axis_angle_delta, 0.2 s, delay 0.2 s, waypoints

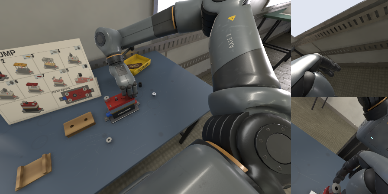R 432 -156 939, 0 -1 -100, -100 3 0, 6, tips 16 31 123, 25 61 125, 6 45 63, -14 43 56. L 313 567 1011, 0 1 -100, -70 -71 -1, 96, tips 17 13 122, 29 -106 123, 6 -107 125, -18 -107 121. Base. Camera 118 -41 1285, 57 -35 -74, -52 -85 0

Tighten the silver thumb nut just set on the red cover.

right position: 0.4 -0.2 0.0; rotation: 0.00 -0.01 -1.00 53.3; gripper: 0.0; thumb: 0.4 1.1 -0.3; index: -0.1 -1.2 -0.4; middle: 0.0 0.0 0.0; ring: 0.0 -0.1 0.1
left position: 0.0 0.0 0.0; rotation: 0.84 0.55 -0.03 0.1
base: 0.0 0.0 0.0
